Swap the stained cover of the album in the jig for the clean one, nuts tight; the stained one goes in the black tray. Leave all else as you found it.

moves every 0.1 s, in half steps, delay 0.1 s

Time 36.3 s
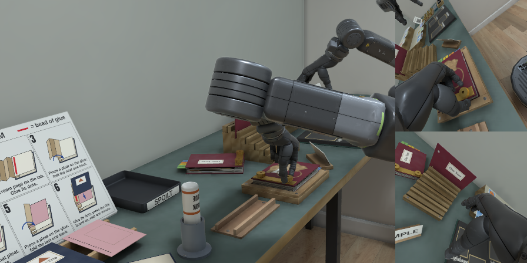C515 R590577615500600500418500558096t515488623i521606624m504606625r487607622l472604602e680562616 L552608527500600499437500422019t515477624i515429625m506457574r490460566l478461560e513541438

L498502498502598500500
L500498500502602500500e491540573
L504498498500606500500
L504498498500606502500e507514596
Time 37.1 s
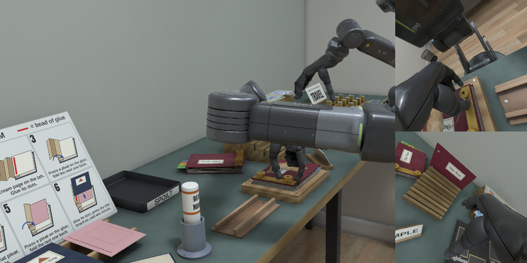C515 R590577615500600500418500558096t515488623i521606624m504606625r487607622l472604602e680562616 L552609527501600500420501561019t515477624i515429625m506457574r490460566l478461560e515552472

L500500496500606502500e531474570
L498500498500604502500e535460564
L498498498500590502500e529464546
L500498498500576502500e527464534
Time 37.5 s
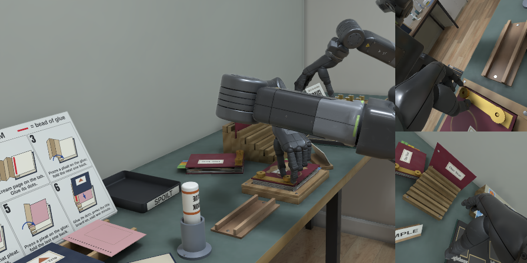C515 R590577615500600500418500558096t515488623i521606624m504606625r487607622l472604602e680562616 L551609527501600500483500599019t515477624i515429625m506457574r490460566l478461560e521546485

L500498496500554502500
L500498496500532500500t500498500i500502500e509488509
L500500498500514500500t500495500i500505500
L502498498500500500500t500495500i500506500
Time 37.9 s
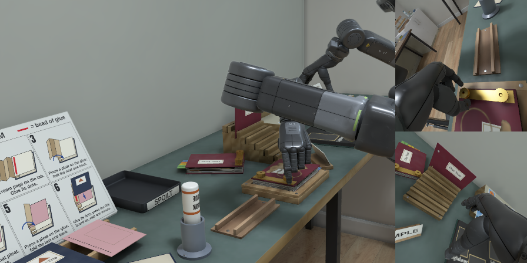C515 R590577615500600500418500558096t515488623i521606624m504606625r487607622l472604602e680562616 L551609527500600500511500599016t515475624i515431626m506457574r490460566l478461560e523543487

L502498498500490500500t500495500i500506500
L500498498502480500500t500498499i500503499
L500498496502462500500t501487496i502512496m500500498r500500498l501500498
L500498496500440500500t502478493i503521492m500500497r500500497e489506483
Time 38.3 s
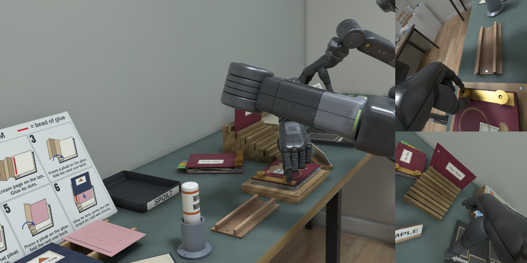C515 R590577615500600500418500558096t515488623i521606624m504606625r487607622l472604602e680562616 L551609527500600500495500600010t515471624i516437625m506457574r490460565l478461559e522544486

L500498498500418500500t504470488i505527488m500500497r500500497l501500497e484504471
L500498498500402500500t505466485i506531485m500500497r500500497e479500457
L500498498500396500500t505468486m500500497r500500497l501500497
L500496496500396500500i506530486m500500497r500500497e473502432
